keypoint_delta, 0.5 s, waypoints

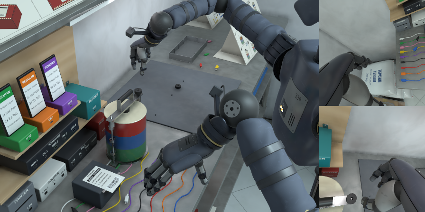R -64 674 1232, -6 99 -12, -52 7 85, 24, tips 15 20 124, 15 74 126, 6 44 74, -10 40 66, -21 39 60. L 49 598 596, 0 100 0, 100 0 9, 96, tips 15 12 123, 21 -106 124, 4 -106 125, -13 -107 122, -28 -104 102. Base. Camera 973, 1 56 83, 100 -2 0

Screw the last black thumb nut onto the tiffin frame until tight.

R507518651493502501530502523t500499500i500500500m500500500r500500500l500501500 L500500501499500500499500500
